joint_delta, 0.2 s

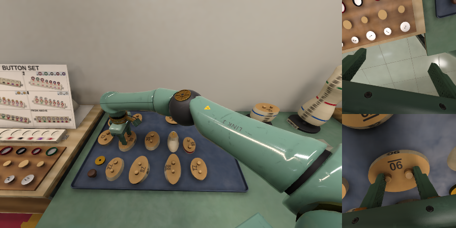R joints 94 -8 -109 38 127 -88 13, 598 12 33, 0 1 -100, -86 51 1, 49. L joints 101 59 -71 88 146 -143 34, 518 387 262, 0 0 -100, -78 -62 0, 110. Torso joints 278. Base. Camera 168 -33 520, 69 -29 -67, -39 -92 0

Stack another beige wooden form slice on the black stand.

R499501500499500500499490 L500500500500500500500500 B500500500
